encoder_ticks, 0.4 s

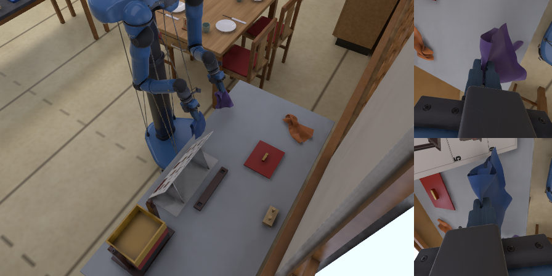R joints -2 -20 140 -1 -94 91, 383 -208 224, 45 0 -90, -90 -2 -45, 3. L joints -38 -10 133 -16 -101 -57, 382 58 224, 44 0 -90, -90 -1 -44, 8. Torso joints 784. Base. Camera 1028 -1052 1531, -33 48 -82, 83 56 0
2028,1821,3646,2042,978,3079,3,1614,1930,3560,1863,896,1396,8,784,0,0,2048

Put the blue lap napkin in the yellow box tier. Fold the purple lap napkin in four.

2031,1821,3646,2044,979,3077,0,1612,1932,3559,1862,894,1397,4,784,-6,-63,2049
